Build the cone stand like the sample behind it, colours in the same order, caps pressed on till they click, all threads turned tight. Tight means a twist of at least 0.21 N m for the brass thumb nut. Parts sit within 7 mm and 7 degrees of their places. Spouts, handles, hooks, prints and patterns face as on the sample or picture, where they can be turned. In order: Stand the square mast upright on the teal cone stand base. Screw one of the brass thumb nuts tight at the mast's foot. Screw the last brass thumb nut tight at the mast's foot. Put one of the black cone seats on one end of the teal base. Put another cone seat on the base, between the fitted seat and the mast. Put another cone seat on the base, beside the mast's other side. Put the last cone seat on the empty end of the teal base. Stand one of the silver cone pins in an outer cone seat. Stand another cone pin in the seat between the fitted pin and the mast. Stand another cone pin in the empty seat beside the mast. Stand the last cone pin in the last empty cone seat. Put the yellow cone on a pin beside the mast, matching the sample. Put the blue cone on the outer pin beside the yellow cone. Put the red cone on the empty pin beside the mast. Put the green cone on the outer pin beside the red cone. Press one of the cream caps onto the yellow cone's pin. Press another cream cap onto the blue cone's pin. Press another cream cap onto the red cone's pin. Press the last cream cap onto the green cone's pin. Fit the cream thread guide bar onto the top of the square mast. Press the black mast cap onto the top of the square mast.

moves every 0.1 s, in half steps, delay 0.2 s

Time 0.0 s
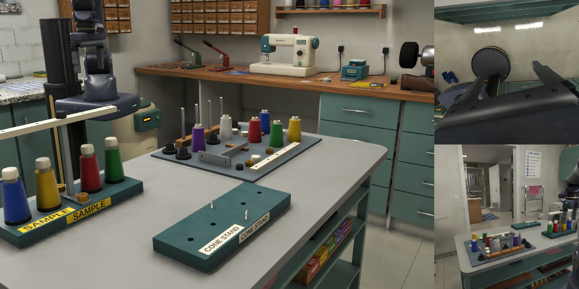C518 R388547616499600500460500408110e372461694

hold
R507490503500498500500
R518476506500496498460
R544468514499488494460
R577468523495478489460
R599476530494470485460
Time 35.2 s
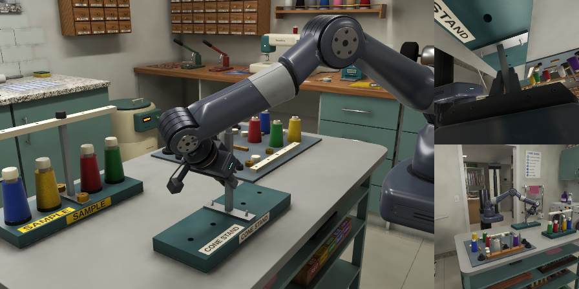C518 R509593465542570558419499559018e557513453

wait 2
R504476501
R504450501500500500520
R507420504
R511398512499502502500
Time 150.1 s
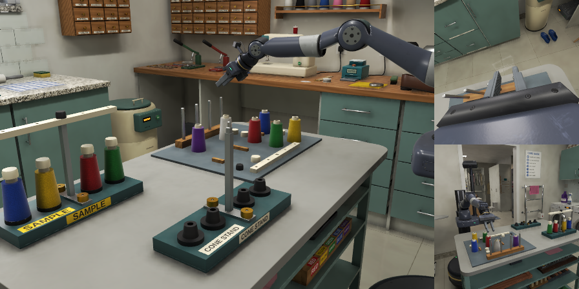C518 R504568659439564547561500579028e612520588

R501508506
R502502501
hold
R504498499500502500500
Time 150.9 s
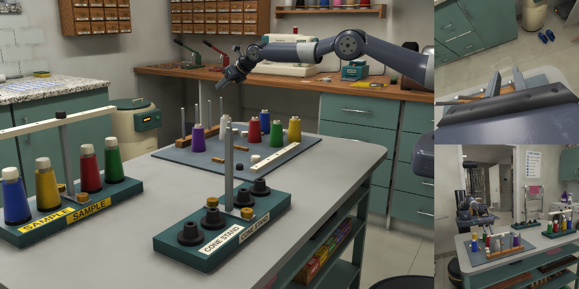C518 R504571661440564548562500578028e611524589

B500522500
B500537499
B500548499
B500554500
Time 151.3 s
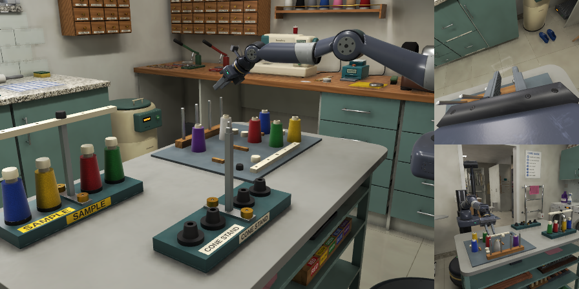C518 R499571654440564548562500578028e606524582

B500556500
B500554499
B500545499
B500533500
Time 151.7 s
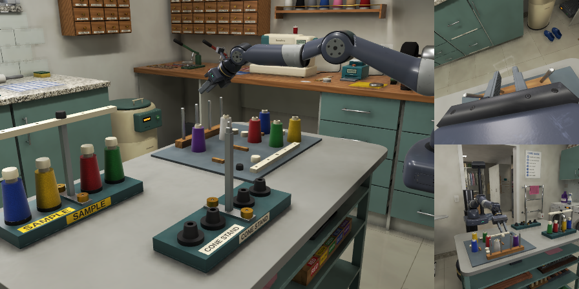C518 R486571637440564548562500578028e595524567

B499518500
hold
hold
hold
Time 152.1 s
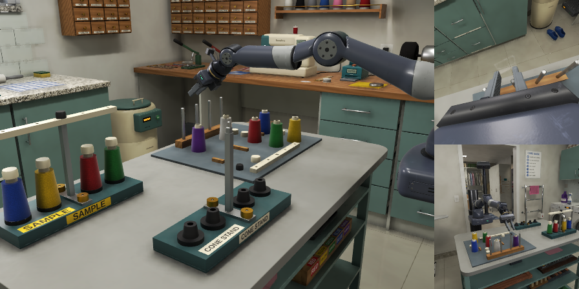C518 R479571627440564548562500578028e587524555

hold
hold
hold
hold
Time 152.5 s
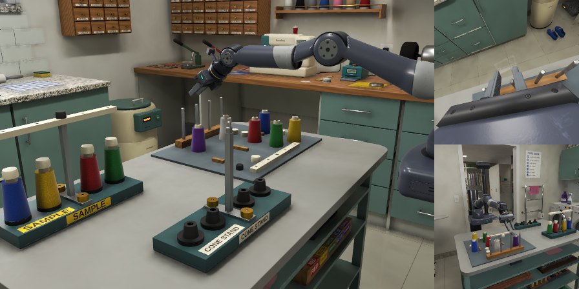C518 R479571627440564548562500578028e587524555

R505510505
R507520511
R504522509
R503516503
R502510500
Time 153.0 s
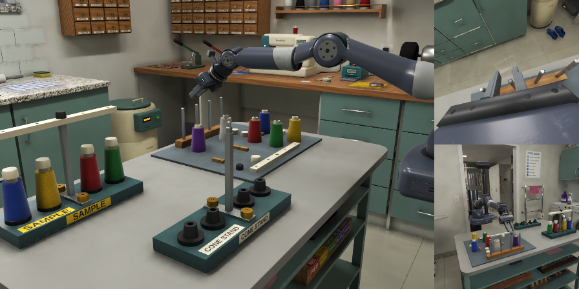C518 R480574628440564548562500578028e587525556

hold
hold
hold
hold
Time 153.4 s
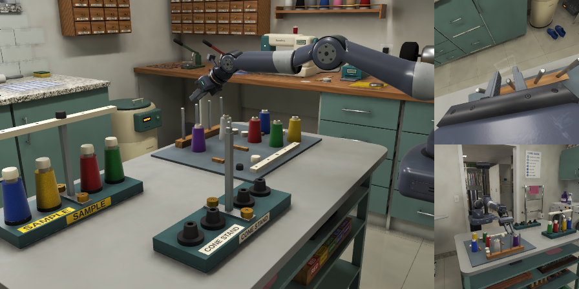C518 R480576629440564548562500578028e586527556

R503506497
R501516496
R501528496
R501540498
R502540500
R502532500
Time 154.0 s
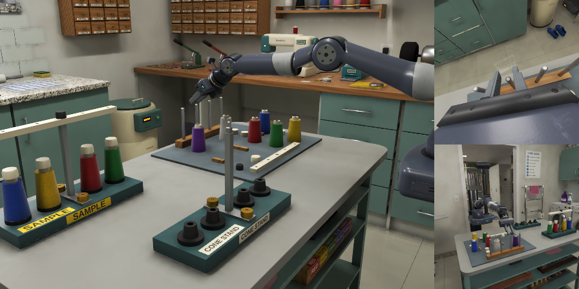C518 R480580628440564548562500578028e586528556

R504520499
R504512499
hold
hold
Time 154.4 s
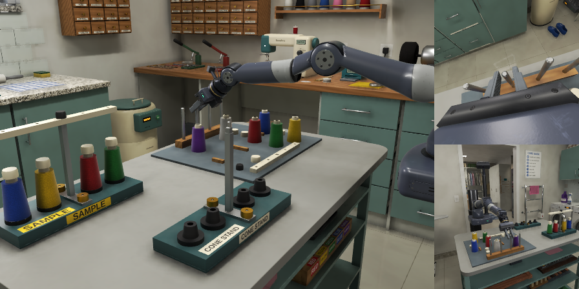C518 R480588628440564548562500578028e585532557

R502498500500500500472
R502498500
hold
hold
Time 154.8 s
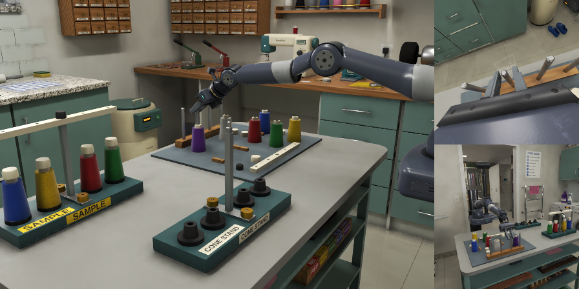C518 R480588628440564548562500578019e585532557

hold
hold
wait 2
R504486499
R504474499
